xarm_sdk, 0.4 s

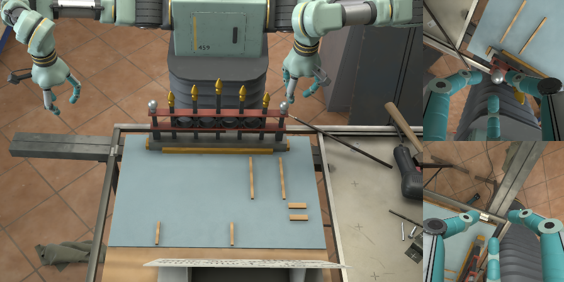R 377 -423 245, 0 0 -100, -99 10 0, 46, tips 0 -31 147, 27 16 147, -27 16 147. L 350 213 280, -1 -2 -100, 88 -47 0, 38, tips 0 27 146, 23 -14 146, -24 -14 146. Base. Camera 1276 20 1186, -64 -2 -77, -4 100 0
right.set_servo_cartesian([376.7, -423.0, 245.3, -179.9, 0.2, -95.8])
right.set_gripper_position(276)
right.move_thumb(0.0, -31.0, 146.7)
right.move_index(27.1, 15.7, 146.6)
right.move_middle(-26.6, 15.6, 146.7)
left.set_servo_cartesian([349.6, 213.0, 279.9, 179.9, 1.1, 61.7])
left.set_gripper_position(230)
left.move_thumb(0.0, 27.2, 146.4)
left.move_index(23.2, -13.7, 146.3)
left.move_middle(-23.8, -13.9, 146.4)
base.move(0.0, 0.0, 0.0)

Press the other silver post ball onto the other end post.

right.set_servo_cartesian([377.0, -422.7, 245.5, -179.9, 0.2, -95.8])
right.move_thumb(0.0, -31.1, 146.7)
right.move_index(27.1, 15.8, 146.6)
right.move_middle(-26.6, 15.7, 146.7)
left.set_servo_cartesian([379.9, 248.4, 324.8, 180.0, 1.2, 61.7])
left.set_gripper_position(232)
left.move_thumb(0.0, 27.8, 146.0)
left.move_index(23.5, -13.4, 145.9)
left.move_middle(-23.8, -14.0, 146.4)
